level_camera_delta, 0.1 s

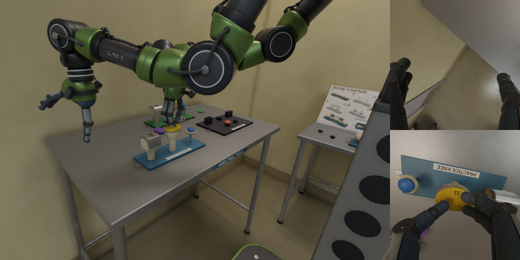R -63 258 695, -1 100 -2, -45 -2 -89, 18, tips 0 -17 144, 12 17 145, -12 18 146. L -358 221 545, -54 83 15, 80 56 -22, 126, tips 0 75 145, 12 -74 147, -12 -74 147. Base. Camera 1240, 2 38 92, 100 -6 0

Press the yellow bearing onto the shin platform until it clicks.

R499500500500500500506t500496502i500503501m500503501 L500501500500500500500 B500500500
